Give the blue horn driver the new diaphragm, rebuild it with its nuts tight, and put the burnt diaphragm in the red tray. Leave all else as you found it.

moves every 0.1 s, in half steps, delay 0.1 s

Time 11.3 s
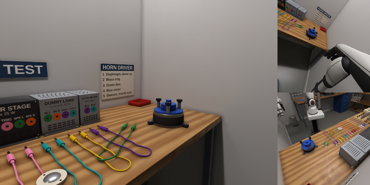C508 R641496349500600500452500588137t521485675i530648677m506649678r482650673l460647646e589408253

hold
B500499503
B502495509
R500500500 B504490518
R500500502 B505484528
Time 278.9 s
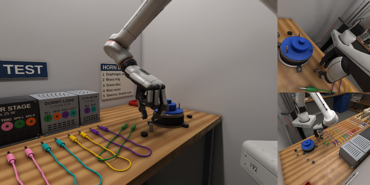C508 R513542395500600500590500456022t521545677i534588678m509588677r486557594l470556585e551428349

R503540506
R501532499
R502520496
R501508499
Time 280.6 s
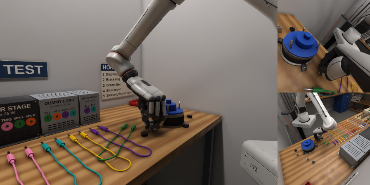C508 R514551397500600500590500456006t521553677i534579678m509581678r486557593l470556584e548432352

R501474499r500500496l501501496
R501452499m500496498r500500496
R503434500r500501496l501501497
R508416506r500501496l500501497
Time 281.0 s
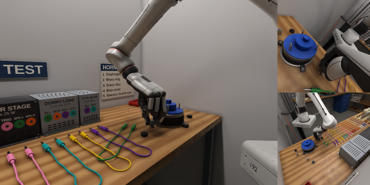C508 R514546397500600500590500456005t521554676i534580679m509581678r486557588l470557579e550430351

R517406512
R531410521r500501497l500501497
R544428530
R556452538r499502498
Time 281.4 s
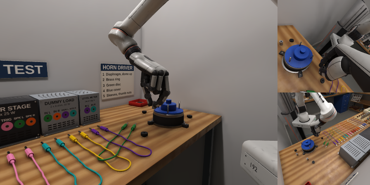C508 R516529399499600500590501456005t521554676i534580679m509581678r486558584l470558576e557424347

R561476538
R557500534
R545514524
R525524512
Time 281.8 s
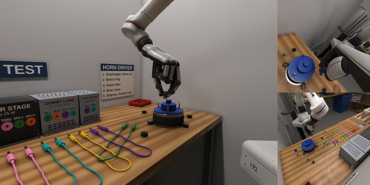C508 R529521408499600499590501456005t521554676i534580679m509581678r486560582l469558574e563421348

R508524503
R501516499
hold
hold
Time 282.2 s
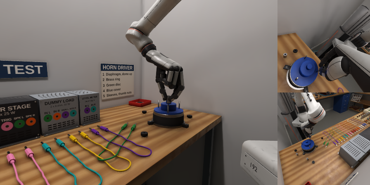C508 R532525409500600499590500456005t521554676i534580679m509581678r486560582l469558574e563422349

hold
hold
R497502500500498494500
R493506501500496489500
R494510500
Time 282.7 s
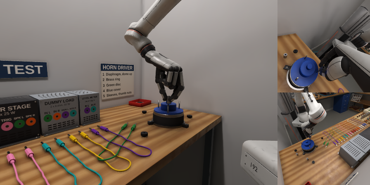C508 R532526410503600500590497457005t521554676i534580679m509581678r486560582l469558574e562422349

R499510499
R503512497
R501518499
R501528499
